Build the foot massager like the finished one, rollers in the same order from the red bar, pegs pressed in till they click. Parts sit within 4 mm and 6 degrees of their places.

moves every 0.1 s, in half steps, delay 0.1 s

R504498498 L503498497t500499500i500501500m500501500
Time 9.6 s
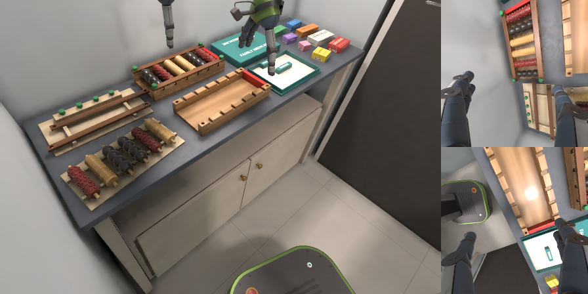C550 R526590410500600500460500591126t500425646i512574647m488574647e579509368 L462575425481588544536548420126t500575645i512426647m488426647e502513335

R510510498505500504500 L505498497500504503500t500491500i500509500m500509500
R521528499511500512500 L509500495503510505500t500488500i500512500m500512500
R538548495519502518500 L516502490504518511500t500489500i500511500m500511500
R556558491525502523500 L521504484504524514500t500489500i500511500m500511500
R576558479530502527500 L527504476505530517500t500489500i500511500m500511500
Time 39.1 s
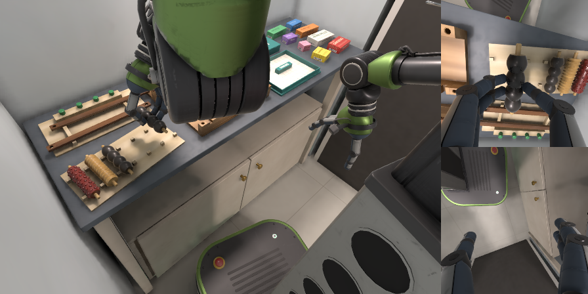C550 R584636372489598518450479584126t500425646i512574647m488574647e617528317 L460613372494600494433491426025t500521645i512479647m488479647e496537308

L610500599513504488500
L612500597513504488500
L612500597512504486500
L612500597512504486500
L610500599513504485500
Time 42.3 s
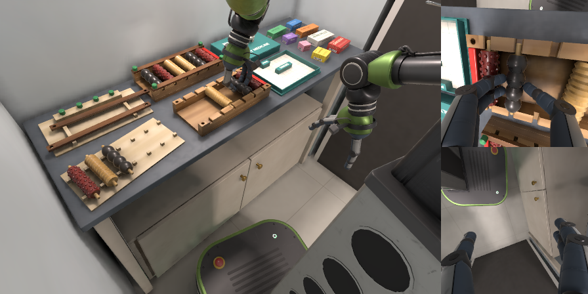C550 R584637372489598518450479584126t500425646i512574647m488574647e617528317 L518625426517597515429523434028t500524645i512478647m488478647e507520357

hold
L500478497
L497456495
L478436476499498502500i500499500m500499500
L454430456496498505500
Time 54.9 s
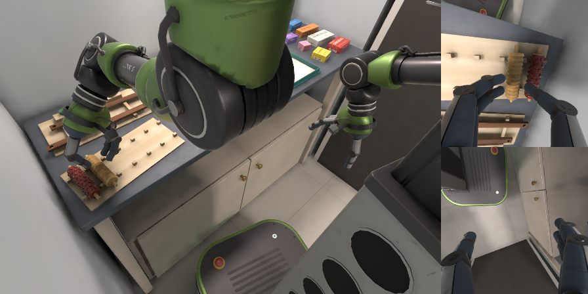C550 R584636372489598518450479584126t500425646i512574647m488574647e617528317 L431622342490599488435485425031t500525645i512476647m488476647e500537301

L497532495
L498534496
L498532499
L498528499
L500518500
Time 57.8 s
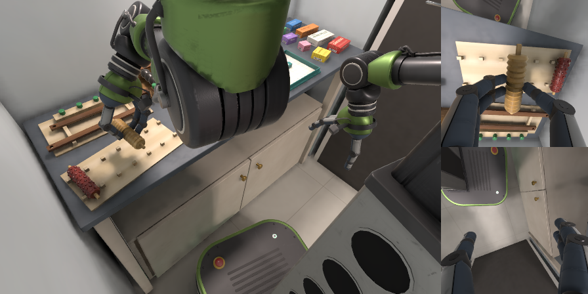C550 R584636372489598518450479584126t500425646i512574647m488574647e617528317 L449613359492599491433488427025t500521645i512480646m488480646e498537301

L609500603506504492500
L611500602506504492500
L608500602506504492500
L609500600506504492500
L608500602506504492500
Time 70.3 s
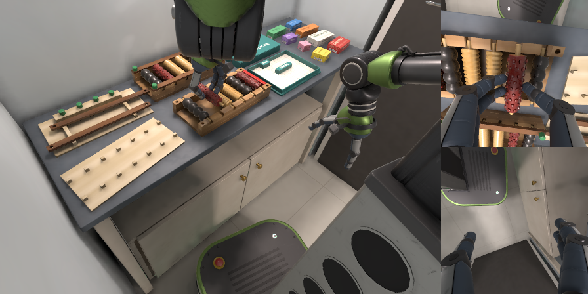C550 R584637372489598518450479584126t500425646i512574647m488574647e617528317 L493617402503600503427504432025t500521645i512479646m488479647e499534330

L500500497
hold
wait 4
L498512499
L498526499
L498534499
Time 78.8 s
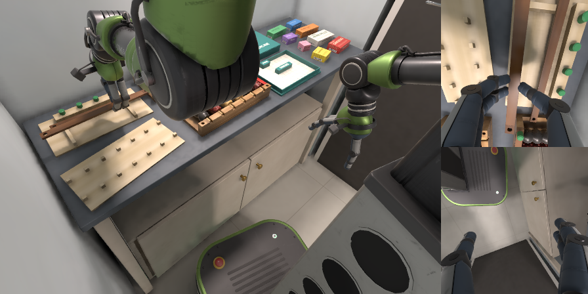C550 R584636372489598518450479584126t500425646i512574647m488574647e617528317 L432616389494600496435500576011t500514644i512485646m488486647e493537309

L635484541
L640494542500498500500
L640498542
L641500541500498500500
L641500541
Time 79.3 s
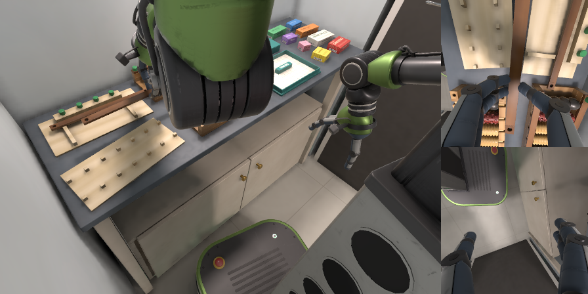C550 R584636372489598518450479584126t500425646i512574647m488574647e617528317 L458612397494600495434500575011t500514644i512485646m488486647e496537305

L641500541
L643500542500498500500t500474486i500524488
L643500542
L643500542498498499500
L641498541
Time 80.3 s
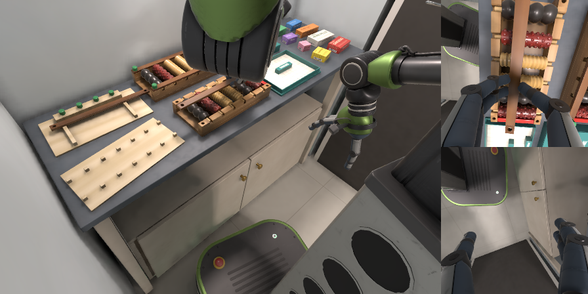C550 R584637372489598518450479584126t500425646i512574647m488574647e617528317 L514612414493600494432500573011t500514644i512485646m488486647e503535325

L525522505
hold
L501504498
hold
hold
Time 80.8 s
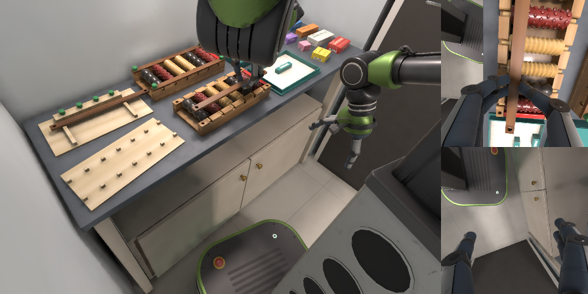C550 R584637372489598518450479584126t500425646i512574647m488574647e617528317 L521616416494600494432500573011t500514644i512485646m488486647e507533330

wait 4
Lt500475487m500526487
hold
hold
hold
L510506488
L519514474
L527520465502498501500
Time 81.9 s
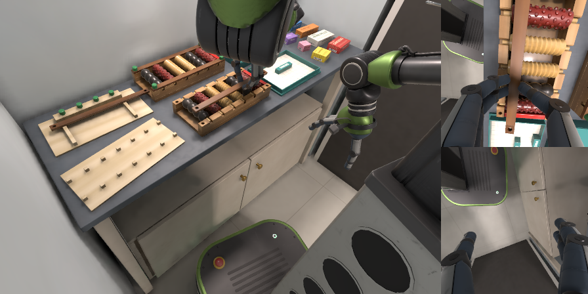C550 R584637372489598518450479584126t500425646i512574647m488574647e617528317 L521617415494600494432500574011t500514644i512485646m488486646e507533330

L526524467
L519526477
L509526487
L501522496
L497516500t500480491i500519491m500520491
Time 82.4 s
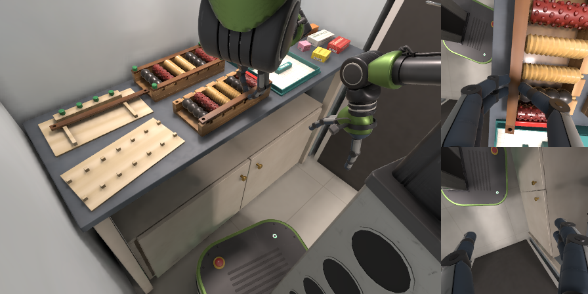C550 R584637372489598518450479584126t500425646i512574647m488574647e617528317 L525622410493600495432499573011t500514644i512485646m488486646e507534328

Lt500493498i500507498m500507498
Lt500501500i500499500m500499500
L498500499t500502500i500498500m500498500
Lt500502500i500497500m500497500
Lt500502500i500497500m500497500
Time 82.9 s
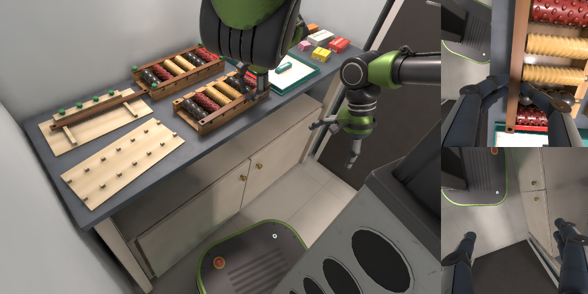C550 R584637372489598518450479584126t500425646i512574647m488574647e617528317 L525623411493600495432499573017t500517645i512483647m488483647e508533329

hold
Li500498500m500497500
Lt500502500
Li500499500
Lt500502501
hold
hold
Lt500501500
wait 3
L497480497
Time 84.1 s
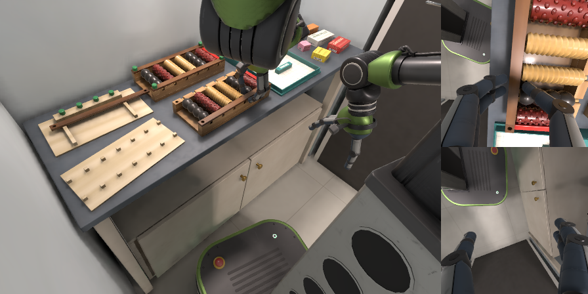C550 R584637372489598518450479584126t500425646i512574647m488574647e617528317 L525623411493600495432499573025t500522646i512480647m488479647e508533329

L491460498t500501500i500498500m500499500
L464446499
L430446499501502498500t500501500
L396460499
L372478499503504497500
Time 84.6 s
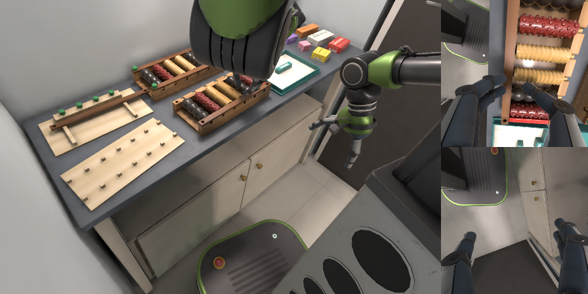C550 R584637372489598518450479584126t500425646i512574647m488574647e617528317 L518616411494600495432499573027t500523646i512478647m488478647e505535325

L361490500503504497500
L357496499503504497500
L357498502
L357498502504502498500
L358498500504502498500
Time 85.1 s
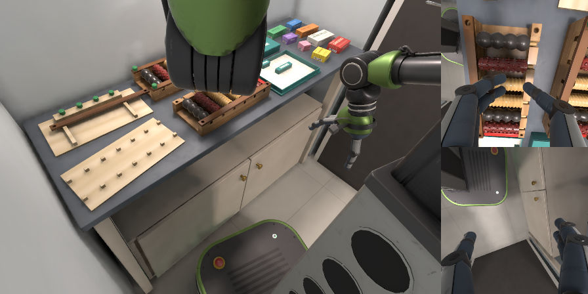C550 R584636372489598518450479584126t500425646i512574647m488574647e617528317 L491614411496600496434500575027t500523646i512478647m488478647e498536317

L357498499504504498500
L357498499
L355498501503504500500
L355500501504502498500
L358498500504502498500
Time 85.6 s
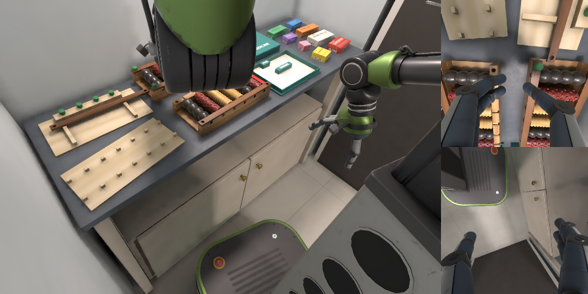C550 R584636372489598518450479584126t500425646i512574647m488574647e617528317 L462614412498600498435500576027t500523646i512478647m488478647e494536318

L362500501504502498500
L374502500
L401518500503502500500
L433534498
L466546497500502500500
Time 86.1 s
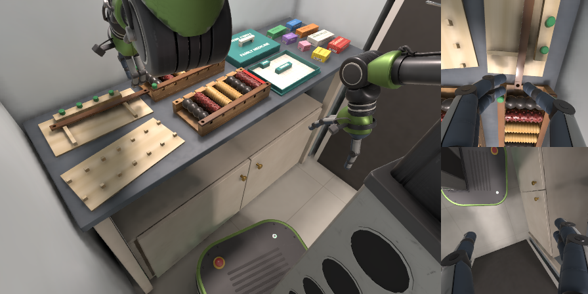C550 R584636372489598518450479584126t500425646i512574647m488574647e617528317 L436615412500600500436500577027t500523646i512478647m488478647e487535325

L486544498
L496530499
hold
hold
L501500498
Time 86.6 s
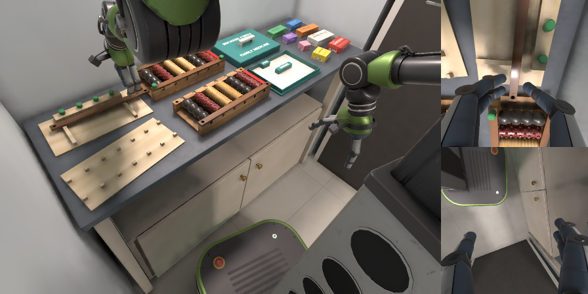C550 R584636372489598518450479584126t500425646i512574647m488574647e617528317 L433622412500600500437500578027t500523646i512478647m488478647e483533329

L501500498
hold
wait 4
L501510498
L501522498
L501530498
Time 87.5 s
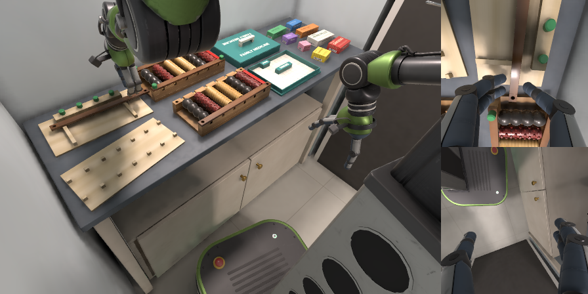C550 R584636372489598518450479584126t500425646i512574647m488574647e617528317 L433623412500600500437500578027t500523646i512478647m488478647e483533329

L501532498
L501528498
L501524498
L501516498
hold
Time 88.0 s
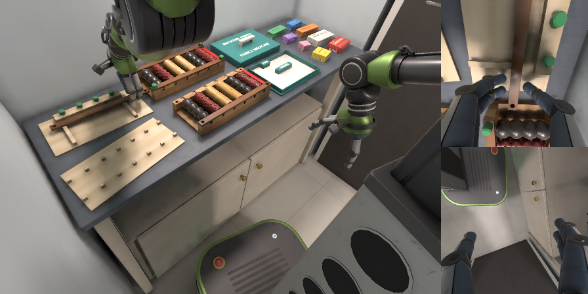C550 R584636372489598518450479584126t500425646i512574647m488574647e617528317 L433629412500600500437500578027t500523646i512478647m488478647e481532332

hold
Lt500496500i500505500m500505500
Lt500495500m500506500
Lt500495500i500505500m500506500
Lt500495500i500506500m500506500
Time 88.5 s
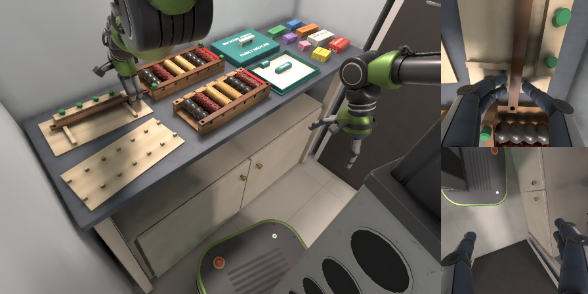C550 R584636372489598518450479584126t500425646i512574647m488574647e617528317 L433630412500600500437500578021t500520646i512481647m488482647e481532333

Lt500495500i500505500m500506500
Lt500500499i500506500m500501500
Lt500493497i500505498m500506497
Lt500481491i500513494m500515493
Lt500471485i500521489m500523489
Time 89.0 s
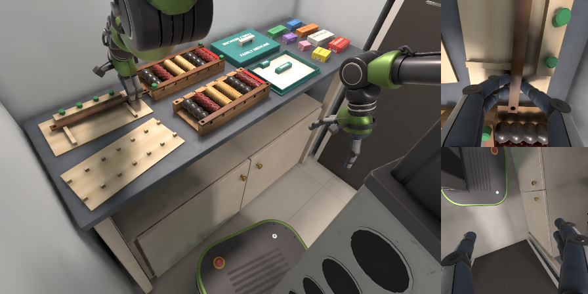C550 R584636372489598518450479584126t500425646i512574647m488574647e617528317 L433630412500600500437500578015t500518645i512486647m488486647e481531333

Lt500470483i500523488m500524488
Lt500471484
Lt500472485
Lm500525488
hold
hold
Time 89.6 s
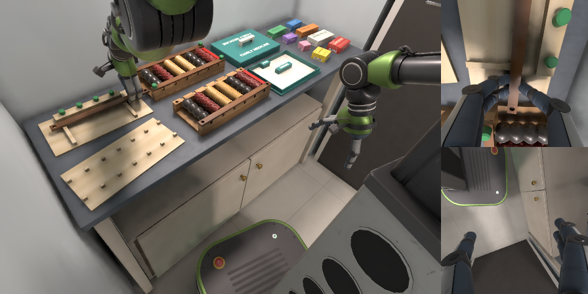C550 R584636372489598518450479584126t500425646i512574647m488574647e617528317 L433630412500600500437500578011t500515644i512486646m488486647e481532333

L501478498
L501456498
L504422498
L508402499500496500500
L517412499500476500500
L524436499500450500500
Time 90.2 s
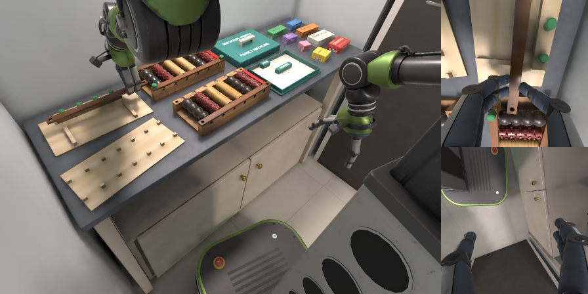C550 R584636372489598518450479584126t500425646i512574647m488574647e617528317 L434621412500600500437500577011t500515644i512486646m488486647e484533328

L530464499500428500500
L533480502500416500500
L534488503500412500500
L536492504502410501500
L537496503502410501500
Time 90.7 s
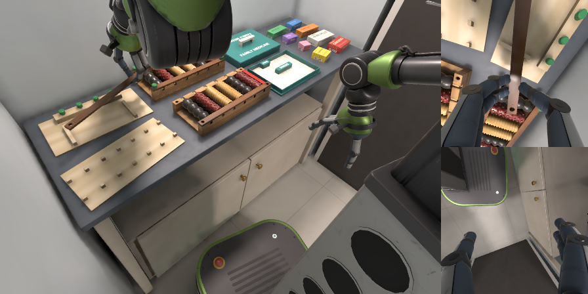C550 R584636372489598518450479584126t500425646i512574647m488574647e617528317 L440612412501600500409500542011t500515644i512486646m488486647e487534328

L538498501500410500500
L540498500500410500500
L540498502500410500500
L541498501499408502500
L541498501498408499500
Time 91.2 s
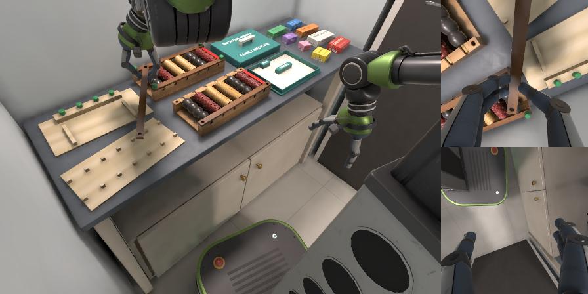C550 R584636372489598518450479584126t500425646i512574647m488574647e617528317 L447612413500600501402500481011t500515644i512486646m488486647e487531336

L540496500498410499500
L540498500500410497500
L540498500500410497500
L540498500500410497500t500473486i500524488
L538498501498410496500
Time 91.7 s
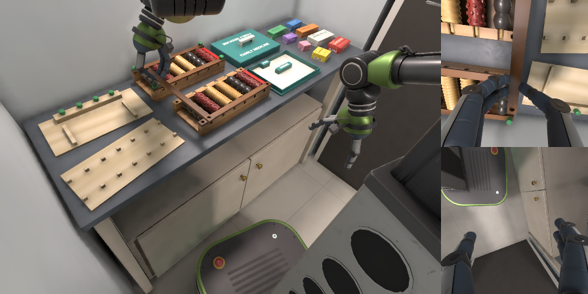C550 R584637372489598518450479584126t500425646i512574647m488574647e617528317 L455612413500600501433501426011t500515644i512486646m488486647e486527347

L538498501498410496500
L540498500498410496500
L540498500498410496500
L538498498498410496500
L538496498500410497500
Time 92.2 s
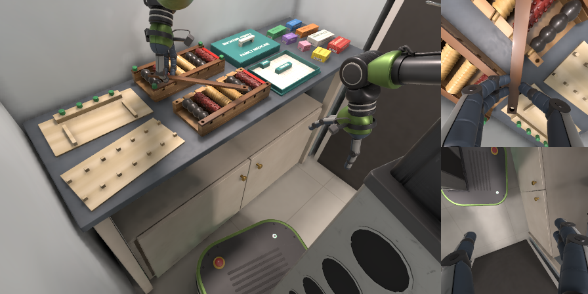C550 R584637372489598518450479584126t500425646i512574647m488574647e617528317 L464612414502600501490501401011t500515644i512486646m488486647e484523353

L538498498500410497500
L538500498500412497500
L531502500501418496500
L525506498501426496500
L520516498500448497500
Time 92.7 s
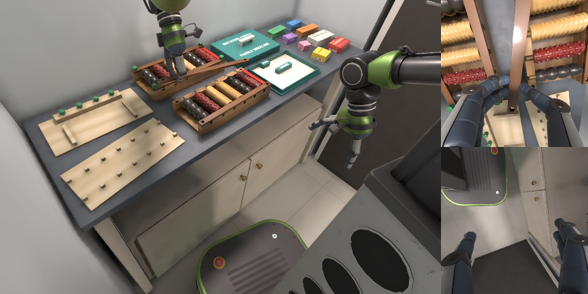C550 R584636372489598518450479584126t500425646i512574647m488574647e617528317 L471612414502600502549501413011t500515644i512486646m488486647e483524351

L517524499
L511520499501488498500
hold
L501504498
hold
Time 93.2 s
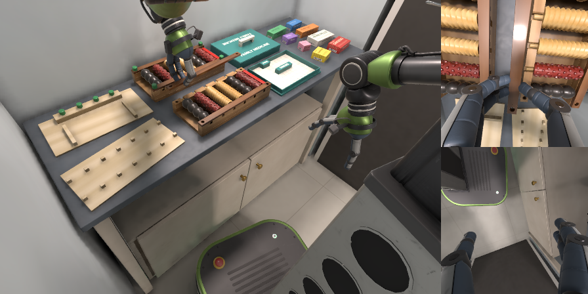C550 R584637372489598518450479584126t500425646i512574647m488574647e617528317 L474616415503600503568500427011t500515644i512486646m488486647e483524350

hold
hold
Lt500474487i500525487m500525487
hold
hold
L501498498
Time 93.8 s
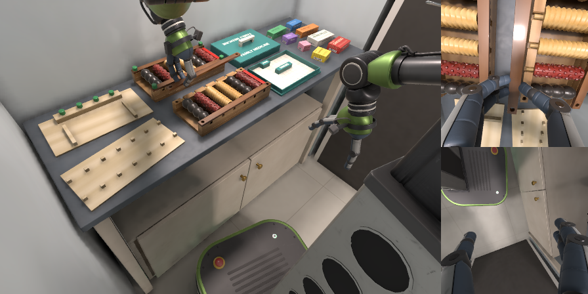C550 R584637372489598518450479584126t500425646i512574647m488574647e617528317 L474616414503600504568501427011t500515644i512486646m488487646e483525350

hold
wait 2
L509508487
L518516476497502500500
L523524470
L522526471
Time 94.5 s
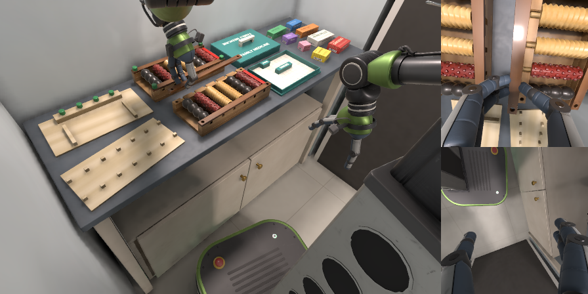C550 R584637372489598518450479584126t500425646i512574647m488574647e617528317 L476617413503600503568500427011t500515644i512486646m488487646e484525349

L514528480
L508526488
L505520494
L504514495t500480491i500519491m500519492
Lt500493498i500507498m500507498
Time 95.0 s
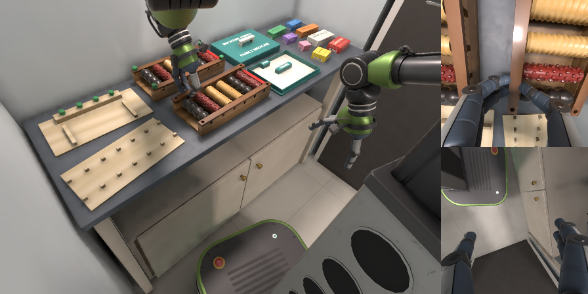C550 R584637372489598518450479584126t500425646i512574647m488574647e617528317 L478623410503600502568500426011t500515644i512486646m488487646e485526348

Lt500501500i500499500m500499500
L503500497t500502500i500498500m500498500
Lt500502499i500497499m500497499
Lt500503500i500497500m500497500
Lt500502500
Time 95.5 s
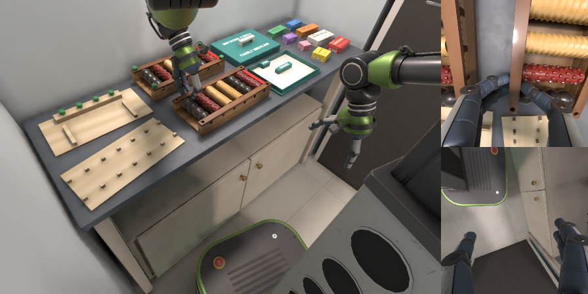C550 R584636372489598518450479584126t500425646i512574647m488574647e617528317 L479623409503600502568500426018t500518644i512483646m488484646e485526348

Li500497500m500497500
Lm500497500
Lt500501501i500498500
L500498497
hold
Lt500501500
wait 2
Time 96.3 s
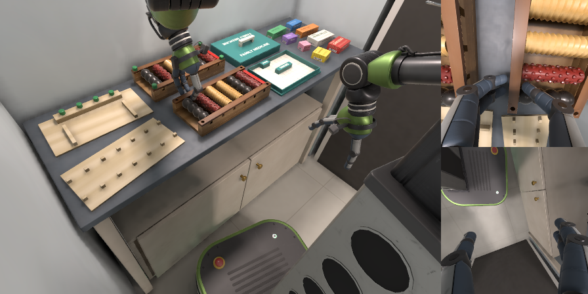C550 R584637372489598518450479584126t500425646i512574647m488574647e617528317 L479623409503600502568500426025t500521645i512480647m488480647e485526348

L498478499
L496458499500504500500t500497500i500503500m500503500
L482442500502520501500t500493497i500506498m500506498
L466440500503540503500t500498500i500502500m500502500
L449450501512564508500t500492497i500506498m500506498
L438462502517580511500t500501502i500499501m500499501
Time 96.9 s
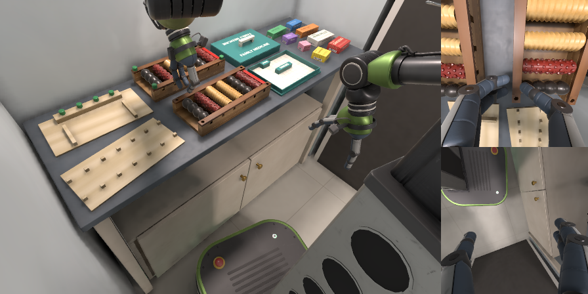C550 R584636372489598518450479584126t500425646i512574647m488574647e617528317 L476616409503600503561501421017t500517644i512484646m488483646e485528345

L431472501514590512500t500495499i500505499m500505499
L426476503502594510500t500504502i500497501m500498501
L421478507489594507500m500498501
L417478508481594504500
L411478509482594503500
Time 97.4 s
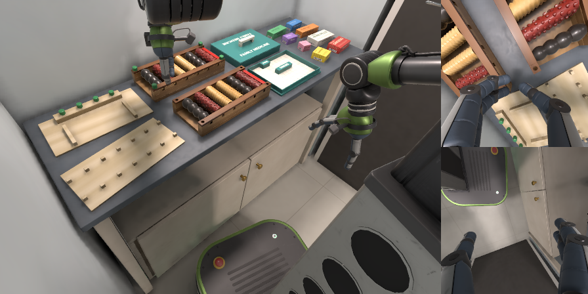C550 R584636372489598518450479584126t500425646i512574647m488574647e617528317 L462610411500600508505508400016t500517645i512484646m488484646e485528345

L407478508489596504500
L410480505495596503500
L418480501497596503500
L426482500500596503500
L432484503502596501500
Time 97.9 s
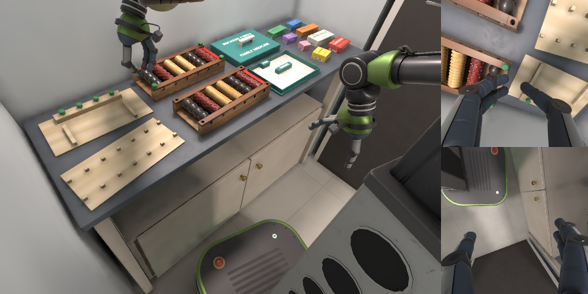C550 R584637372489598518450479584126t500425646i512574647m488574647e617528317 L444606412501600500442500418018t500518646i512483646m488483647e481525349

L435486503502596501500
L435486505502596501500
L432486503500594503500
L431486504500594503500
L431486501500592503500
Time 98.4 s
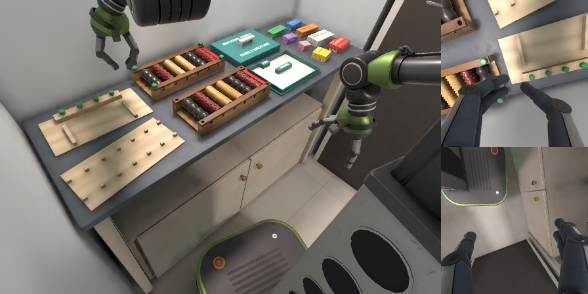C550 R584637372489598518450479584126t500425646i512574647m488574647e617528317 L430603414501600500404501472018t500518646i512483646m488483647e481528341

L435486503502586501500
L446488502502570501500
L459490502502552501500
L476492501502532501500
hold
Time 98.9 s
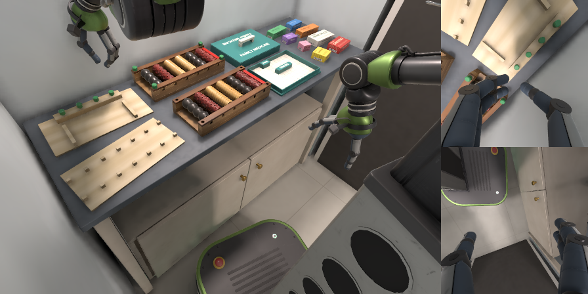C550 R584636372489598518450479584126t500425646i512574647m488574647e617528317 L418601414500600499404501527018t500518646i512483646m488483647e478530337

hold
L500498497
hold
hold
R501504498 L501504498
R501516498e500516500 L501516498e499516502
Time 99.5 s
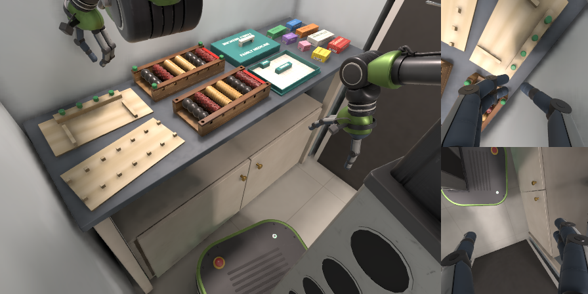C550 R584636372489598518450479584126t500425646i512574647m488574647e617528317 L416601414500600500406500533018t500518646i512483646m488483647e477530336

R501534498e500534500 L501534498e499534502
R501552498e499552502 L501552498e499548502
R501564498e498558506 L501562498e499554504
R500564500e498558506 L500562500e499554504
R501560498e499558504 L501558498e499554502
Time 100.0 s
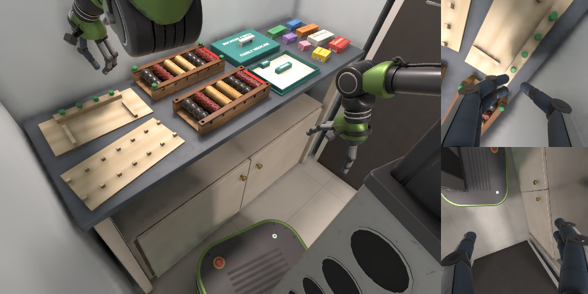C550 R584644372489598518450479584126t500425646i512574647m488574647e617535317 L416608414500600500406500533018t500518646i512483646m488483647e477536336

R501554498e500556500 L501554498e499554502
R501550498e501554498 L501550498e500554500
R501540498e504552493 L501538498e501556498
L501522498
hold
